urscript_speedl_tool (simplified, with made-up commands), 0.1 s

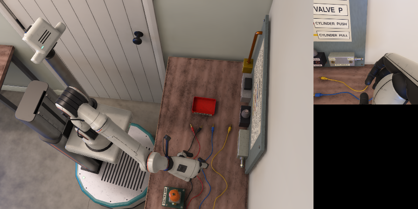R 7 1590 389, 26 85 45, 87 -1 -49, 11, tips 24 43 155, 25 89 157, 9 61 106, -14 57 94, -30 55 84. Base. Camera 1739, -11 92 39, 99 11 0

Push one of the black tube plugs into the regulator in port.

speedl(in_tool([0.011, -0.001, 0.004, 0.00, 0.00, 0.00]), a=5)
rq_move(235)
set_thumb([0.000, 0.000, 0.000])
set_index([0.000, 0.000, 0.000])
set_middle([0.000, 0.000, 0.000])
set_ring([0.000, 0.000, 0.000])
set_little([0.000, 0.000, 0.000])
set_base([-0.044, 0.204, 0.00])
